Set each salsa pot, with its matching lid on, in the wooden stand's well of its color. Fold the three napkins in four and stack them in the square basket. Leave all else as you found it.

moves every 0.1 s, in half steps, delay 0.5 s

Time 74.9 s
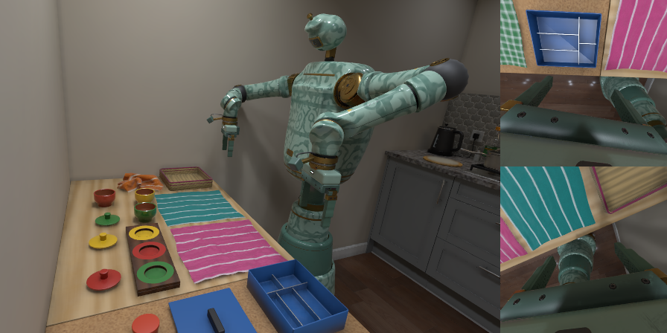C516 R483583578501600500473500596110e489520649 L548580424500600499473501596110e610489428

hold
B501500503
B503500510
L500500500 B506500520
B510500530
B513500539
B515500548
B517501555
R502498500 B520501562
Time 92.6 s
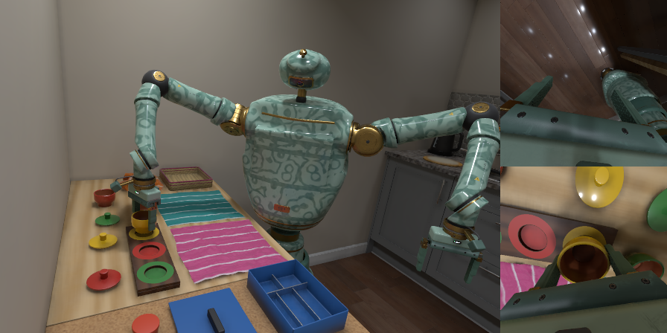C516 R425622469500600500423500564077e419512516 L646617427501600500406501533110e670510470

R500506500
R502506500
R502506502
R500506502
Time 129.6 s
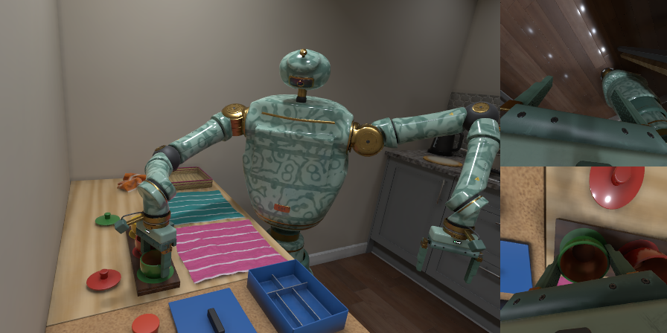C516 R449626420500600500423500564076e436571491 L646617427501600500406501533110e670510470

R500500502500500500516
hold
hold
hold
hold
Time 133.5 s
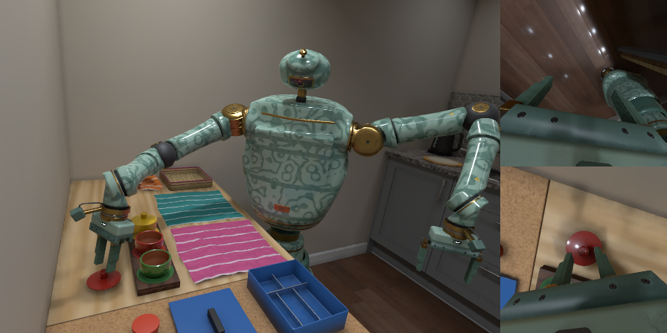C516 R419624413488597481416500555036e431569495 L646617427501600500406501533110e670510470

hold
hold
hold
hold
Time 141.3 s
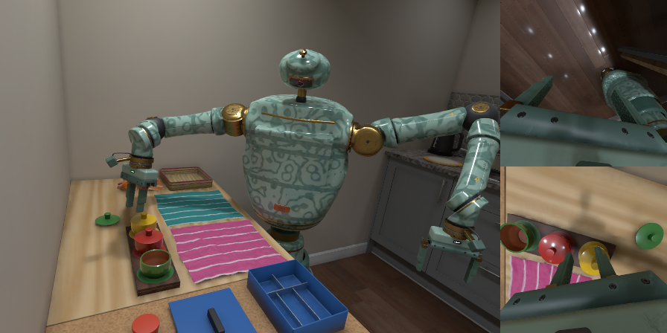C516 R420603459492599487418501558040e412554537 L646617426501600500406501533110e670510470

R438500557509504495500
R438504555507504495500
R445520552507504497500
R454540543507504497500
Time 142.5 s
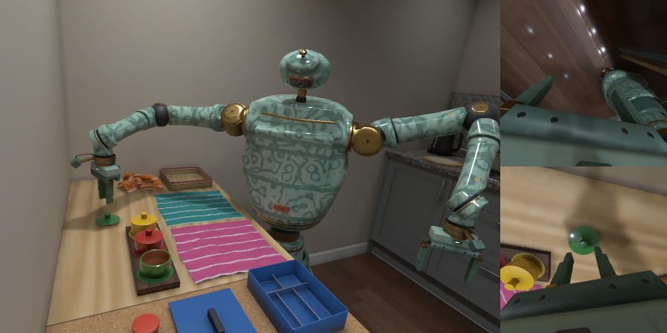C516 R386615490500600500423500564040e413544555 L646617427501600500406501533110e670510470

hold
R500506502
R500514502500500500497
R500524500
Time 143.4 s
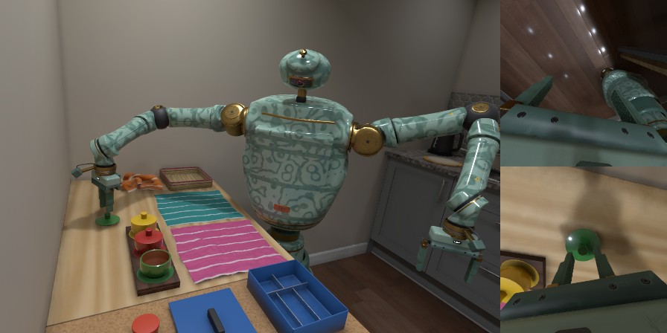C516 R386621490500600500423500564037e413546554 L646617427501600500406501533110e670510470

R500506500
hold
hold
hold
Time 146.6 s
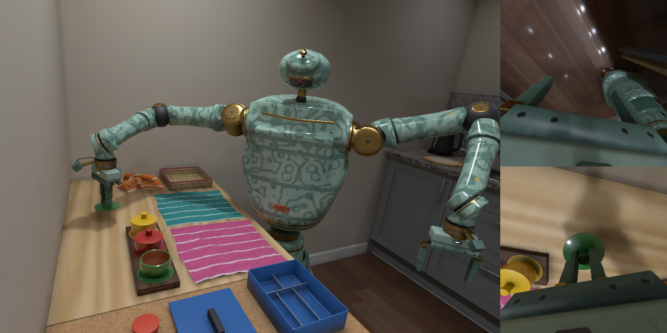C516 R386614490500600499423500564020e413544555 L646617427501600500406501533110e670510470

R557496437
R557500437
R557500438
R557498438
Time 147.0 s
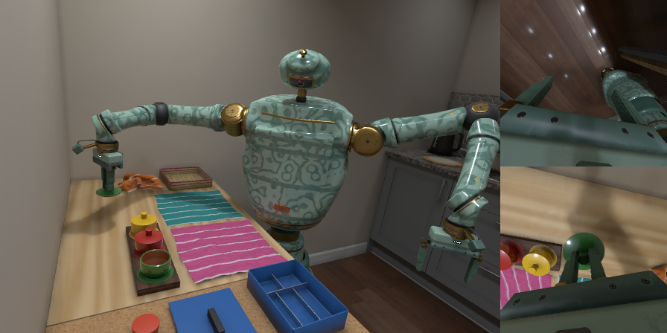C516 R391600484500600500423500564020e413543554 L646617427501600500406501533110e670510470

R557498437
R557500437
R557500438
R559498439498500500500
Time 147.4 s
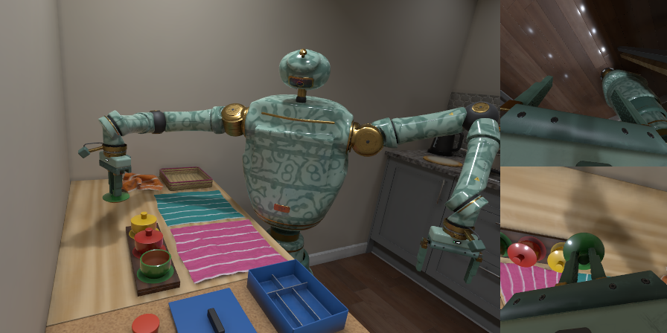C516 R402599472500600500423500564020e412550544 L646617427501600500406501533110e670510470

R557498438
R557498438
R557498440
R557498438
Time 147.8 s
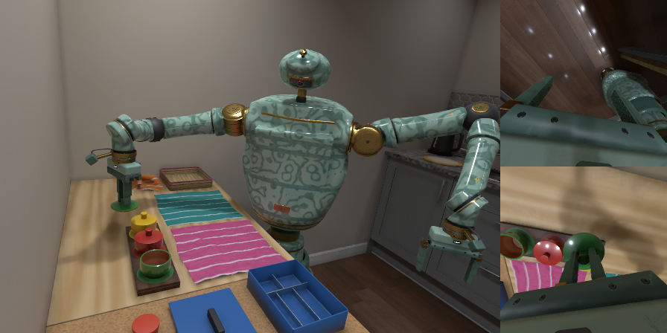C516 R416599456500600500423500564020e413555530 L646617426501600500406501533110e670510470

R557498438
R557500438
R557506438
R554512442
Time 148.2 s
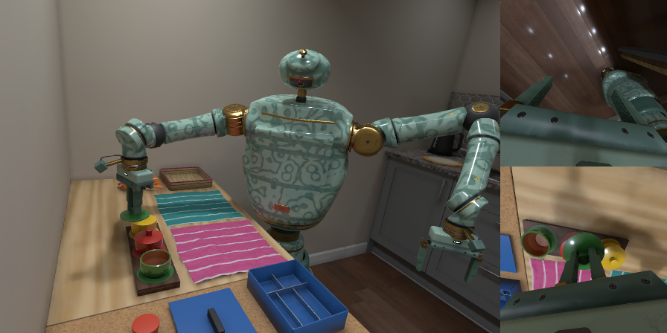C516 R428599443500600500423500564020e417557515 L646617426501600500406501533110e670510470

R542530456
R527546470
R515546484
R505532495
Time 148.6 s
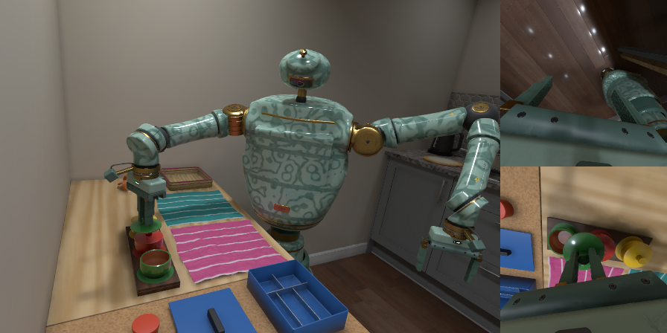C516 R440599429500600500423500564020e424558500 L646617426501600500406501533110e670510470

R500516502
hold
hold
hold
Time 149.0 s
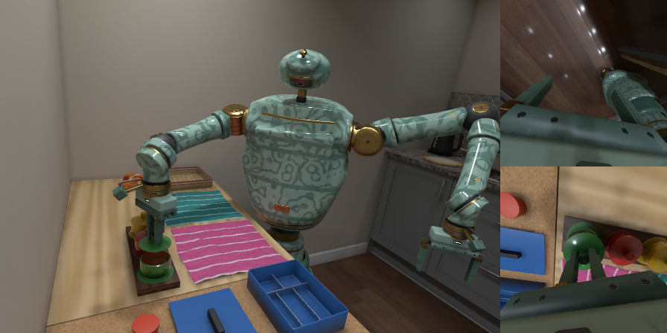C516 R449607420500600500423500564020e432561490 L646617426501600500406501533110e670510470

R500500500
R500504502
R499506504
R499506504
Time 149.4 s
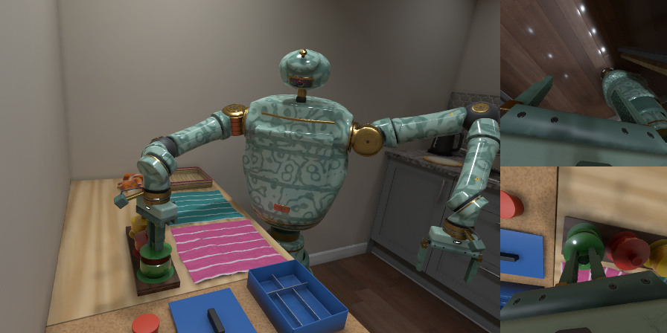C516 R449610420500600499423500564020e433564490 L646617426501600500406501533110e670510470

R500508502
R500508502
R500508502
R500506500
R500506500
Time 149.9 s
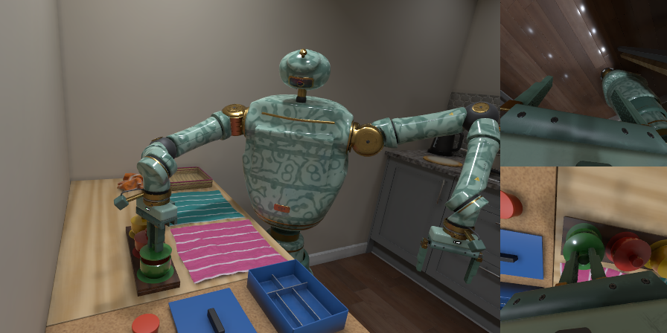C516 R449611420500600499423500564020e433564491 L646617426501600500406501533110e670510470

R502508500
R502508500
R500506502
R500506502
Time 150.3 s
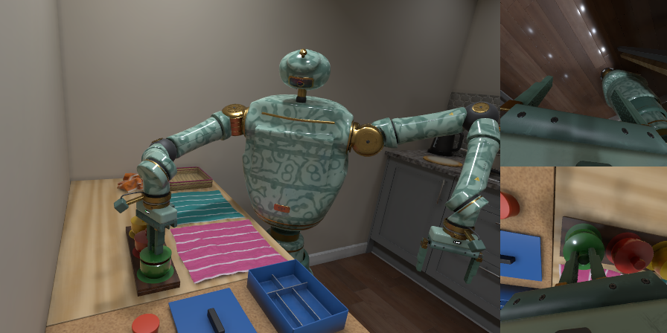C516 R449613420500600499423500564020e433565491 L646617426501600500406501533110e670510470

R500508502
R500498502
hold
hold
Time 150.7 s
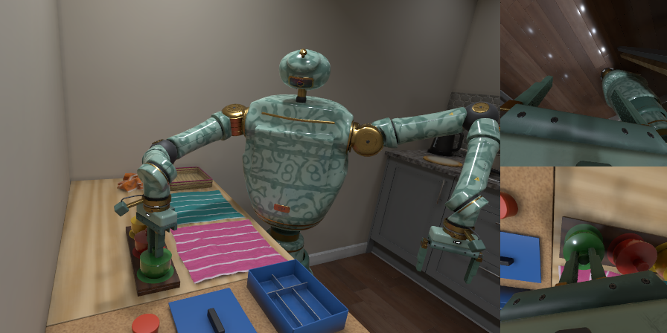C516 R449615420500600499423500564020e433566491 L646617426501600500406501533110e670510470

hold
hold
hold
R500500500500500500525
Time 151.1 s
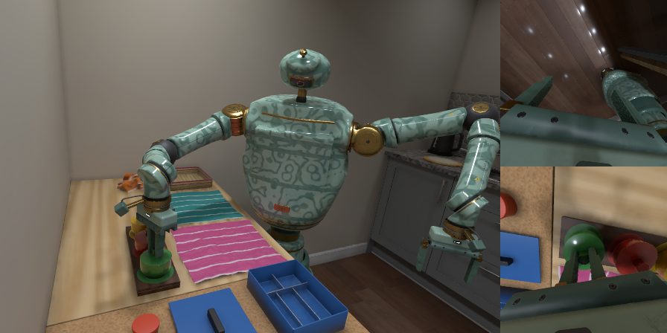C516 R449615420500600499423500564020e433566491 L646617427501600500406501533110e670510470

hold
hold
hold
hold
hold
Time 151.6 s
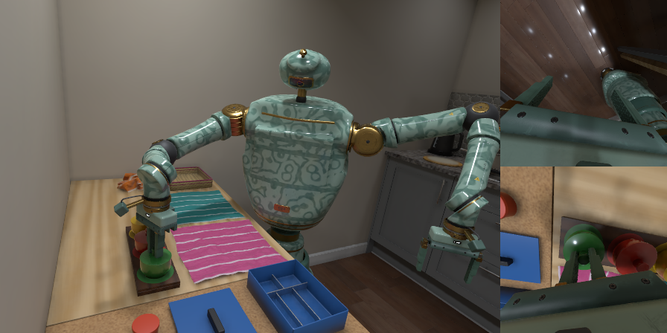C516 R449615420500600499423500564021e433566491 L646617426501600500406501533110e670510470

R500494500 L500496500
R500484500e500478500 L500486502e500486500
R500470502e502458502 L500472502e500472502
R500456502e504446503 L502460502e501464504
R502450502e504444503 L502452502e501458508
R502452500e506448503 L500452500e501458508
R500458500e508454503 L500458500e503464507
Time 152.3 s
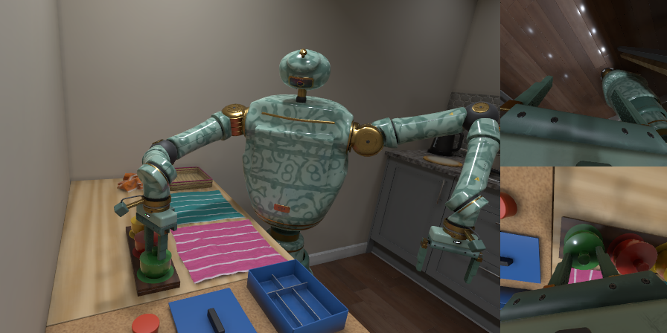C516 R449615420500600499423500564045e433566491 L646617426501600500406501533110e670510470

R500460500e508456503 L500460500e505466507
R500462502e508458503 L500464502e505468505
R502462502e508458503 L500462502e505468505
R500464500e510460504 L500462500e505470505
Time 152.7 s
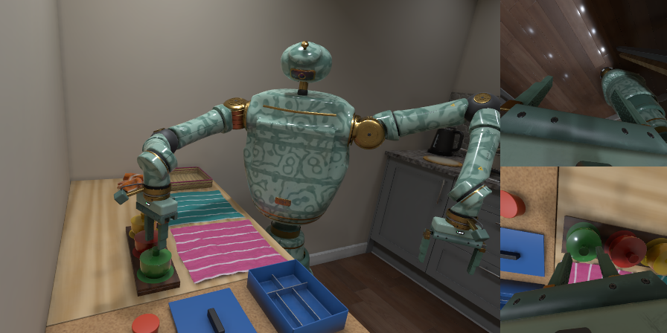C516 R449606420500600499423500564045e434555491 L646608427501600499406501533110e670502471

R500462500e510460502 L500464500e505470505
R500462500e508458503 L500462500e505468505
R500462500e508458501 L500462500e503466505
R500464502e508462501 L500464502e503468505
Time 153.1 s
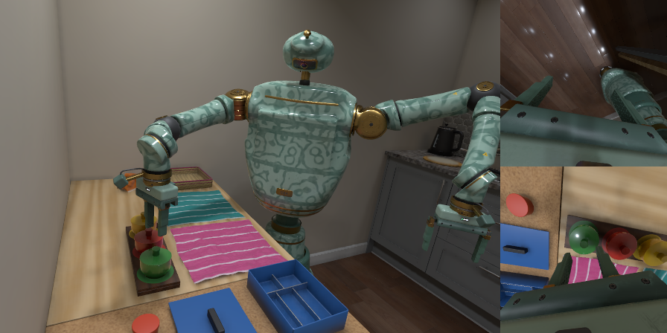C516 R449597420500600499423500564045e435545492 L646600427501600500406501533110e671494472

R500466502e508462503 L500464500e505470505
R500464500e510460502 L500462500e505468505
R500464500e510460500 L500464502e504468503
R500472500e510464502 L500472500e506474501
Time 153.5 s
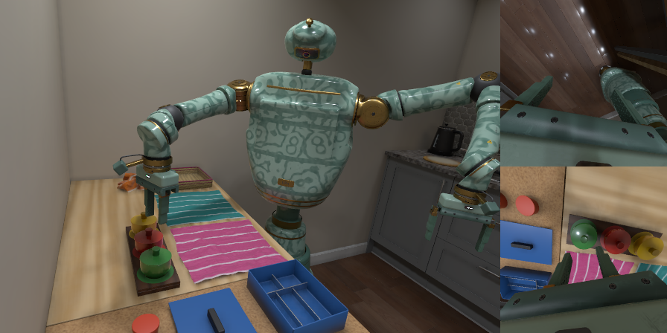C516 R449589420500600499423500564045e437536492 L646591426501600499406501534110e672487473

R500488502e508480501 L500486500e504488499
Re504496501
hold
hold
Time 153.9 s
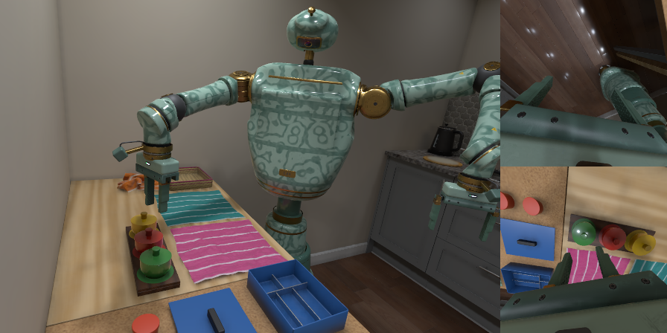C516 R449582420500600499423500564045e439528492 L646584426501600500406501533110e673481474

hold
hold
L502498502 B500500497
B499499488
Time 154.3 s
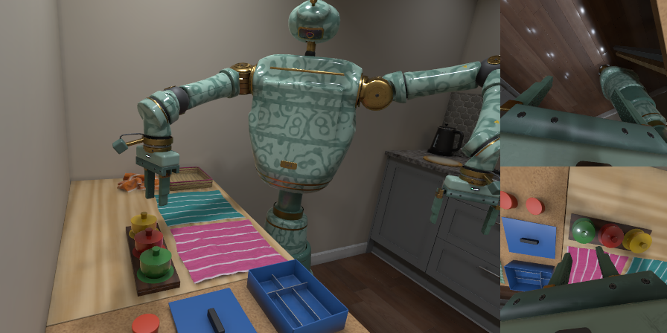C516 R449578420500600500423500564045e441523493 L646580426501600500406501534110e673478474

B497499475
B496499462
B495498451
B494497442
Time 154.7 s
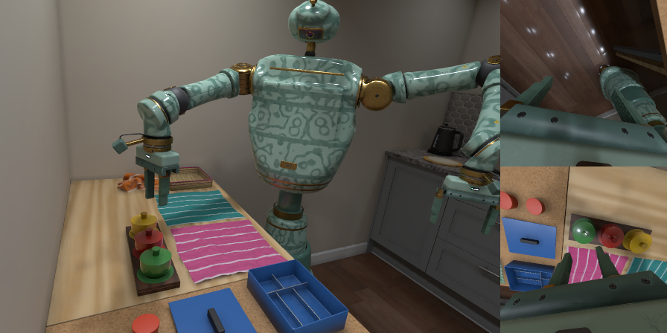C516 R449578420500600499423500564045e441523493 L646580426501600500406501534110e673477474

B493497434
B492497429
B492497425
B492497424
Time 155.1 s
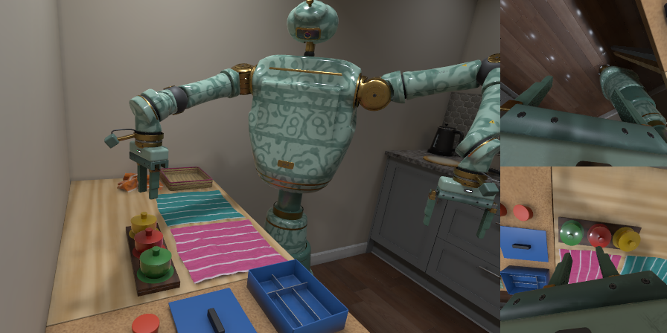C516 R439578431500600499429500571045e438523502 L636580420501600499409501542110e669477467

B492497427
B493498431
B494498437
B494498446
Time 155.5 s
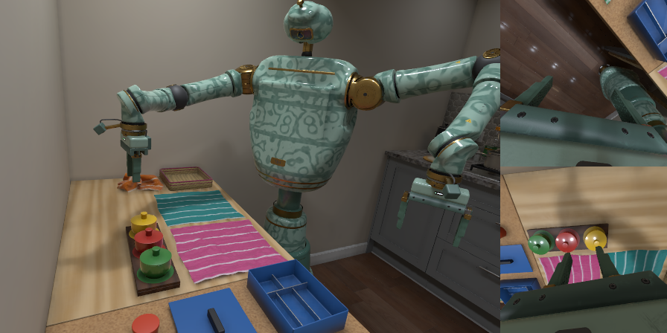C516 R420578460500600499445500584045e434523528 L611580409501600499419501559110e653477449

B495498456
B497498469
B498499482
hold
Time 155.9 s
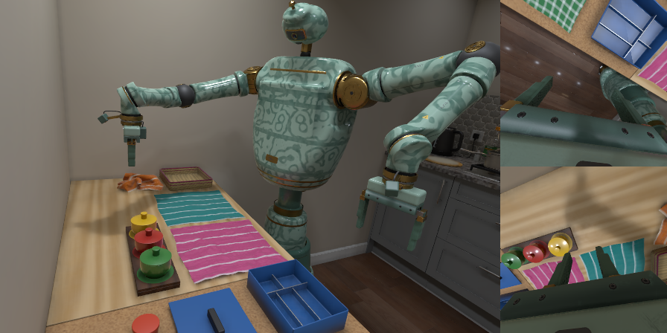C516 R407578494500600499465500594045e435523558 L582579403500600499434501575110e631477432

hold
hold
hold
hold
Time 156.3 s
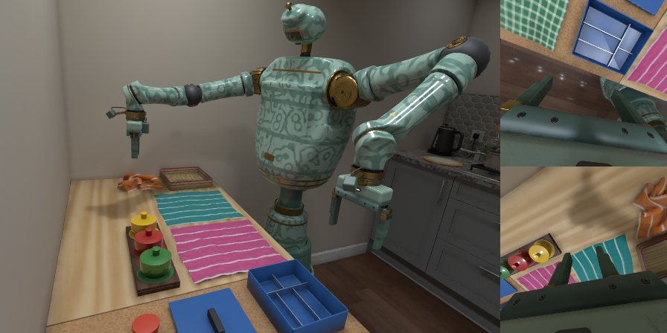C516 R403578514500600499476501597045e439523576 L566579402500600499444501583110e616477424

hold
R506504501500496500500
R513518504498488498500
R523534510499476496500e508532513
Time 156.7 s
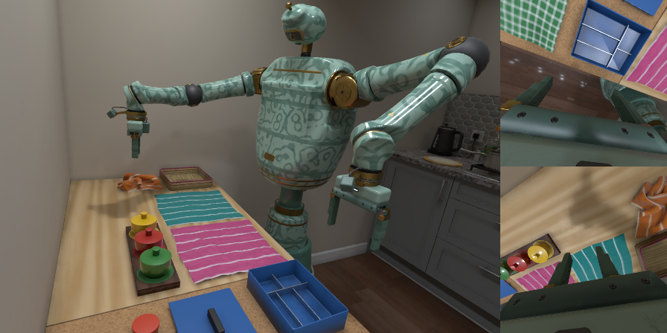C516 R403578514499600500477500597045e440523577 L565580402500600499444501583110e615477424

R534546516499466494500e513546520
R545558520497456491500e520556528
R552564527495448491500e526562539
R555568535493442493500e533568546
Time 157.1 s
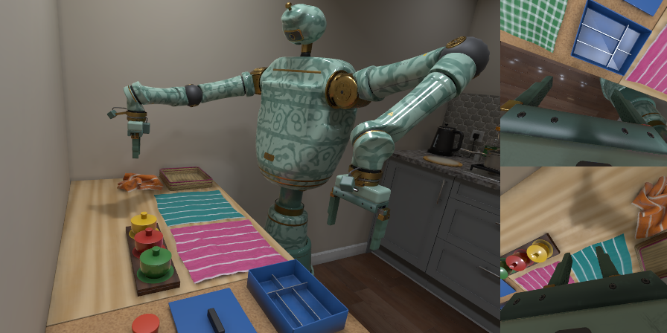C516 R403578515499600500475500597045e440523578 L565580402500600499444501583110e615477424

R559568546491438494500e539570555
R560566555490436496500e546568562
R558562564490434498500e553566570
R555554570491434503500e559560573
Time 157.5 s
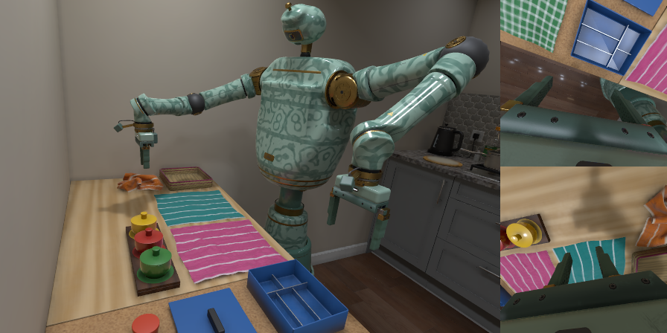C516 R412590518505600498448504585045e442532582 L565580402500600499444501583110e615477424

R550546579493436505500e563550575
R547538585495438507500e564538576
R541528584497440508500e563528571
R535520583500444510500e560520567
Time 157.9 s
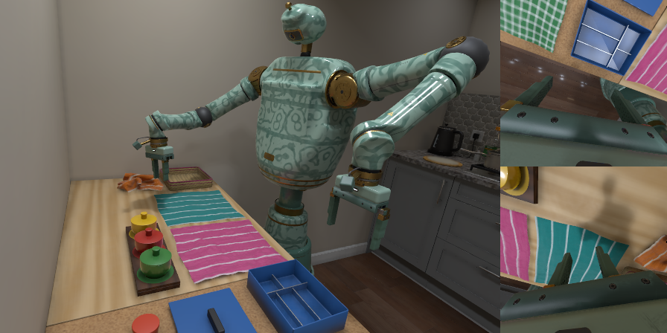C516 R424605529511599495415512552045e451547594 L565580402500600499444501583110e615477424

R530514578502450511500e555512560
R523506571505456509500e546504552
R518502560505462507500e538500543
R514500549505470507500e531498534
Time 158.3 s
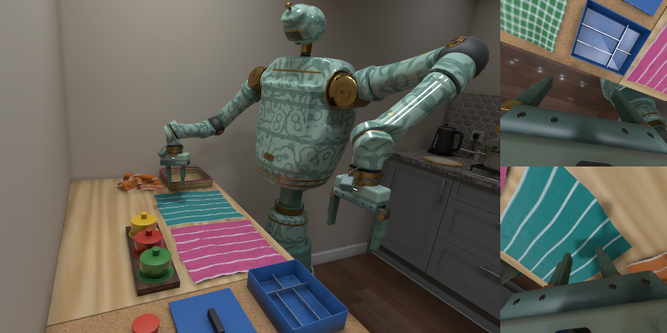C516 R435614546509599494401509506045e464558610 L565579402500600499444501583110e615477424

R511498534505478505500e522498524
R507498519504488503500e512498512
hold
hold
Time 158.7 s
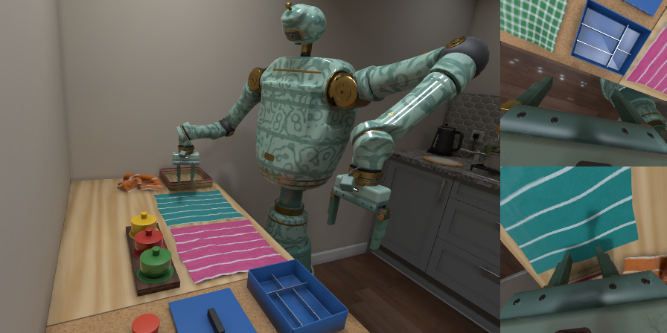C516 R441616562503600497405502470045e476561624 L565580402500600499444501583110e615477424

hold
hold
hold
L500500502
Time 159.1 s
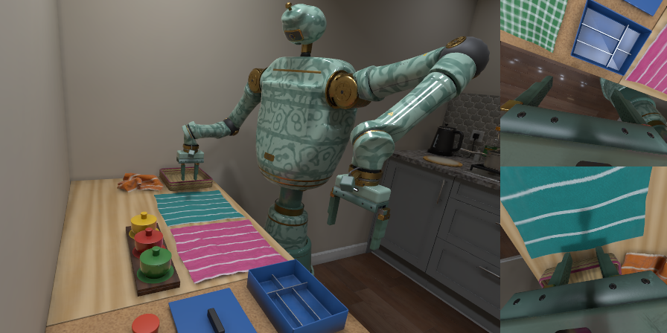C516 R443616569500600500410500457045e482561630 L565580402500600499444501583110e615477424

R500500502500498500500 L493504503502498502500
L487510508505496507500
R500500500500500500500 L480516511509494510500e513536496
L469520515512492512500e517552495
L460524520514490514500e515560494
L451528526517490517500e511568494
L440528533519490519500e509580495
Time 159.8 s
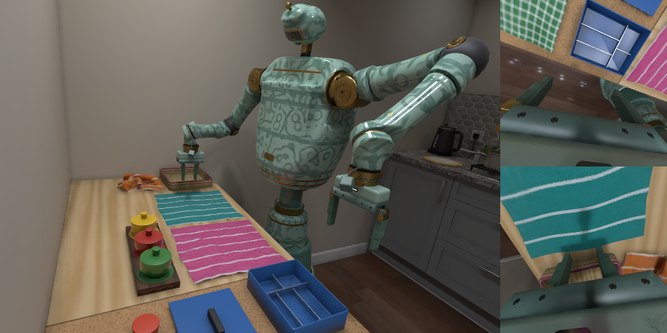C516 R443616569500600500410500457045e482561630 L565580402500600500444500583110e615478424

L430530541523490522500
L421532550525494522500
L413532561527496523500e483606503
L403530573529500521500e467606505
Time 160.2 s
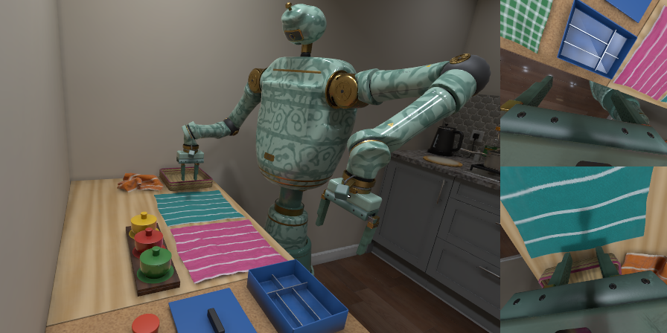C516 R443616569500600500410500457045e482561630 L558584406491599508439488579110e618488423

L395526586527506519500
L388520601526512516500
L382510610526518516500
L378498622522524516500
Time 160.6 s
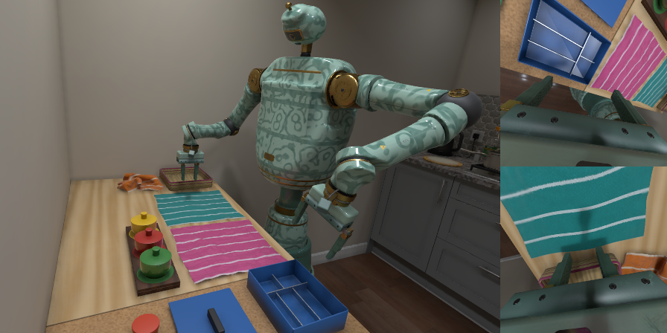C516 R443616569500600500410500457045e482561630 L544591414475594523438466571110e619508422

L381486632516532515500
L389478642510542514500
L403476646502552514500
L421478647489564516500
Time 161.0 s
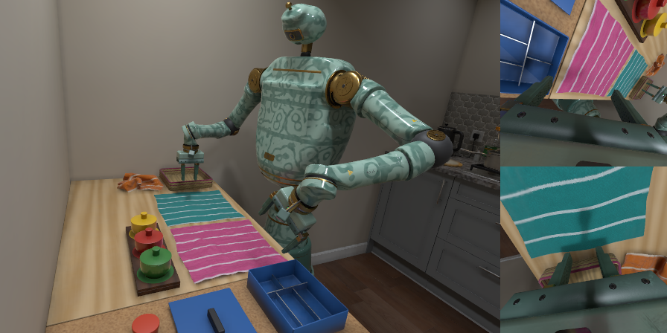C516 R443616569500600500410500456045e482561630 L521597433464582544447443563110e608532424

L442482640476574520500
L461488625466578521500
L473492603458580521500
L477492579454580523500
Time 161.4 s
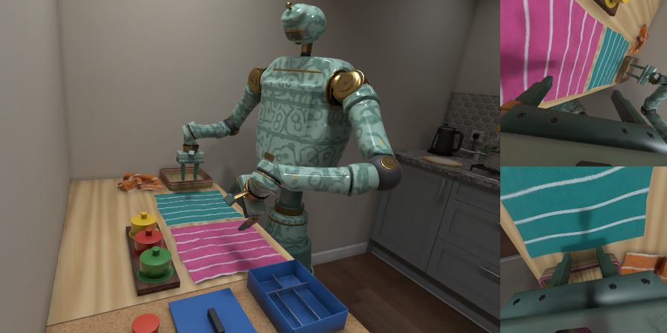C516 R443616569500600500410500457045e482561630 L495596461469572562470431565110e584549429

L480492560454576523500
L481490543454568521500
L479488529459558517500
L479486519463548516500
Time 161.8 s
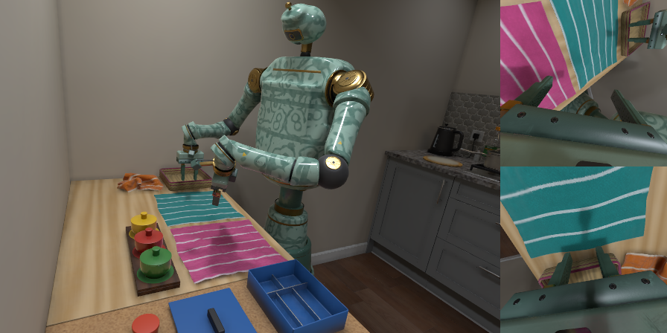C516 R443616569500600500410500457045e482561630 L481592492494579560519441579110e554552438

L484486513469538513500
L488488510476528508500
L491492505485518506500
L496496501493508503500
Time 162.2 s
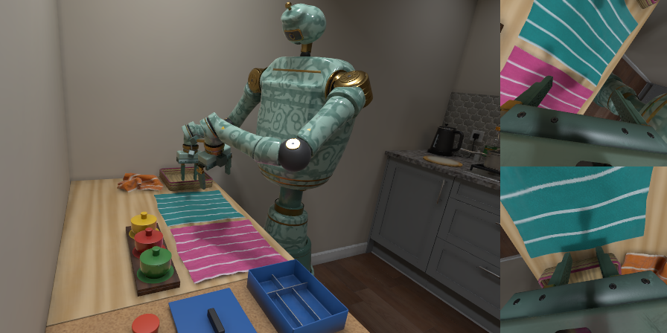C516 R443616569500600500410500456045e482561630 L477591505506594533565472571110e532545449

L500498500
hold
hold
hold
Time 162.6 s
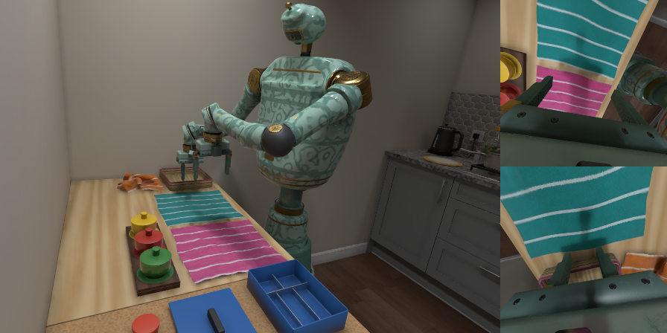C516 R443616569500600500410500456045e482561630 L472588509502600503589497546110e522539456

R502504500 L500514500500500500494
R502510500500500500503 L500530500500500500482
R502516500 L500544502
R502518502 L498554502500498502489
R502520502 L498558502
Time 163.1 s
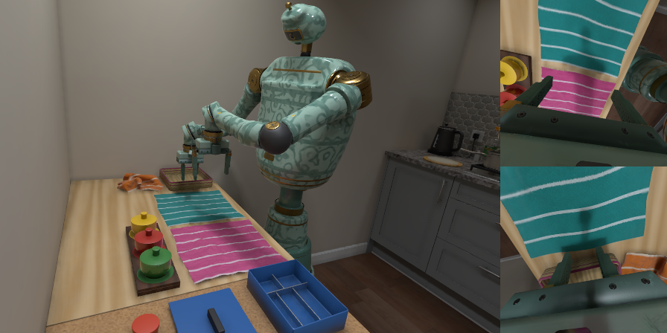C516 R443616569500600500410500457045e482561630 L472587509500600500590500543110e521538457

R502520500 L498558502500500500488
R502520500 L498558502
R500520500500500500503 L498560502500500502486
R500520500 L498560502
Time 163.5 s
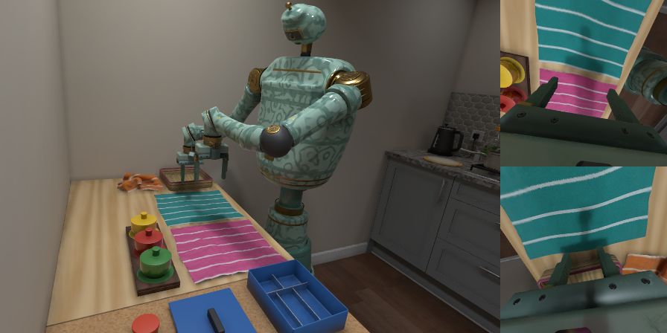C516 R443618569500600500410500457048e482561629 L471593509501600500590499543092e522541458

R502520500 L498558502500500502495
R502522500 L498558502
R500520502 L498558502
R500518500 L500554500
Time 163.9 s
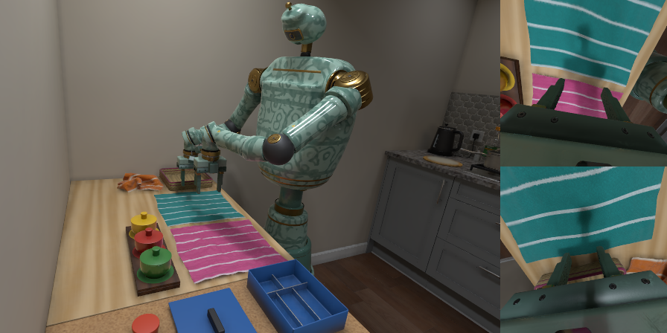C516 R443623569500600500410500457048e484562629 L471607509501600500590499543069e525548462

R502518500 L500548502
R502514500 L502538500
R500508500 L500524500
L500510500
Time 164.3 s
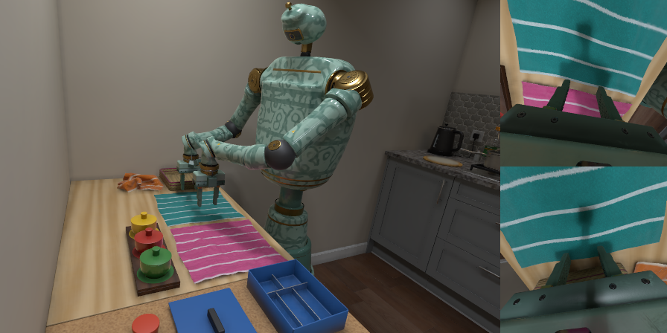C516 R443628569500600500410500456051e485564627 L470620509500600500590500543050e527552467

L500502500
hold
hold
hold
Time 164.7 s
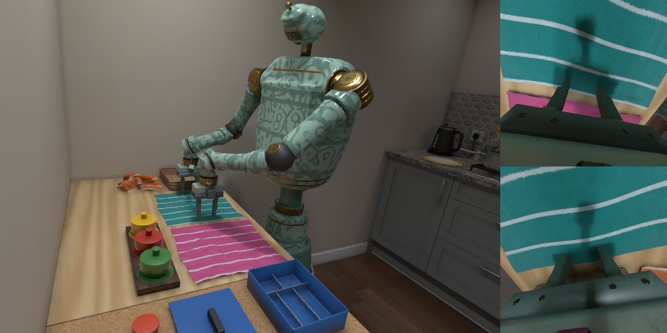C516 R444631569500600500410500457051e486564626 L470630510500600499590500543050e528555472

R500502500 L502500500
R502504500 L502504500
R502504500 L500506500
R500504500 L500504500
R500504500 L500504500
R500504500 L500506500
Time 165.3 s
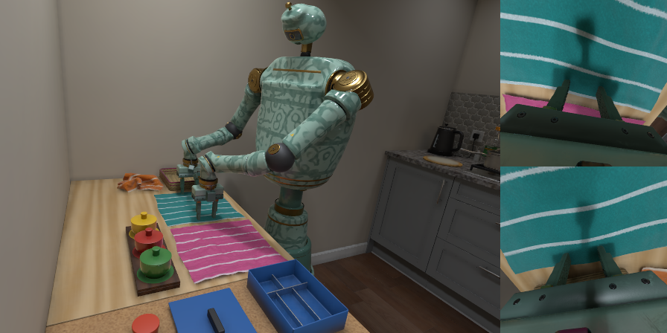C516 R443632569500600500410500456051e486565626 L470632510500600500590501543050e528556473

R500504500
R500506500500500500497
hold
hold
